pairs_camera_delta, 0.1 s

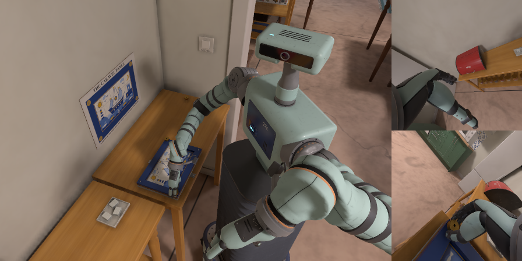R -88 268 1228, 0 72 69, -27 67 -69, 20, tips 12 21 104, 18 54 106, 4 53 106. L 68 220 516, 0 72 70, 95 -22 23, 81, tips 13 10 103, 18 -89 104, 3 -90 105. Base. Camera 1092, 0 -72 -70

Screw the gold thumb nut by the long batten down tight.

R: position x=+0 y=+0 z=+0 grip=-18 thumb thumb_x=+4 thumb_y=+32 thumb_z=-12 index index_x=-1 index_y=-19 index_z=-7 middle middle_x=+0 middle_y=-10 middle_z=-4 | L: position x=+0 y=+0 z=+0 rotation rx=+0.1 ry=+0.0 rz=+0.0 | base forward=+0 left=+0 turn_left=+0.0
